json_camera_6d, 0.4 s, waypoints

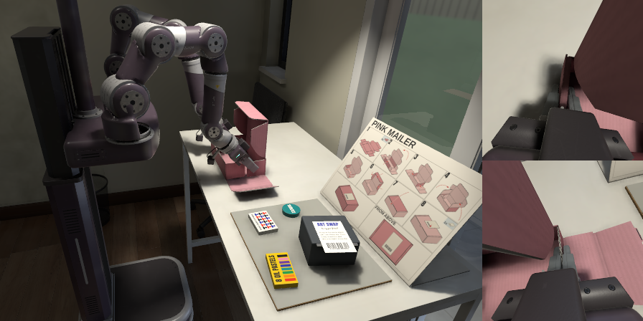R 43 24 1201, 63 57 52, 28 46 -84, 6. L -31 -61 1391, 54 65 53, 28 45 -85, 18. Base. Camera 1433, 4 -89 -46
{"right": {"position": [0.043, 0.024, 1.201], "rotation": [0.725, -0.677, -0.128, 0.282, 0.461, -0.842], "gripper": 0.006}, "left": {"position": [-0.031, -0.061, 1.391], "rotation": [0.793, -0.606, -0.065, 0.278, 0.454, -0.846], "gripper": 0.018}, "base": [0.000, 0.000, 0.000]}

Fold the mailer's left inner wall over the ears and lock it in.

{"right": {"position": [0.041, 0.030, 1.206], "rotation": [0.737, -0.668, -0.107, 0.288, 0.453, -0.843], "gripper": 0.000}, "left": {"position": [-0.033, -0.050, 1.401], "rotation": [0.785, -0.613, -0.084, 0.263, 0.453, -0.852], "gripper": 0.017}, "base": [0.000, 0.000, 0.000]}
